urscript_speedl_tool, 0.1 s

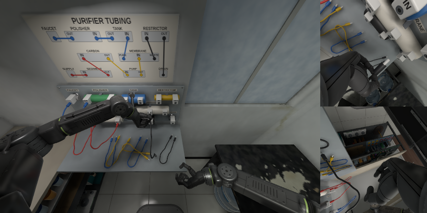R 79 557 155, -84 -4 54, -47 56 -68, 15, tips 14 20 91, 14 59 92, 6 37 62, -8 33 55, -18 33 50. L -44 450 365, 93 36 9, 37 -92 -15, 0, tips 15 -33 90, 16 -46 91, 6 -37 53, -8 -34 48, -18 -34 44. Base. Head 0 44. Camera 745, 0 69 72, 100 0 0

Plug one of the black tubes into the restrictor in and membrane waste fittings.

speedl(in_tool([-0.010, 0.107, 0.082, 0.37, 0.62, 0.77]), a=5) # right
rq_move(207) # right
set_thumb([0.000, 0.000, 0.000]) # right
set_index([0.000, 0.000, 0.000]) # right
set_middle([0.000, 0.000, 0.000]) # right
set_ring([0.000, 0.000, 0.000]) # right
set_little([0.000, 0.000, 0.000]) # right
speedl(in_tool([0.020, 0.183, -0.047, -0.72, 0.19, -0.38]), a=5) # left
rq_move(255) # left
set_thumb([0.000, 0.000, 0.000]) # left
set_index([0.000, 0.000, 0.000]) # left
set_middle([0.000, 0.000, 0.000]) # left
set_ring([0.000, 0.000, 0.000]) # left
set_little([-0.003, -0.010, -0.009]) # left
set_base([0.000, 0.000, 0.00])
set_head([0.00, 0.00])
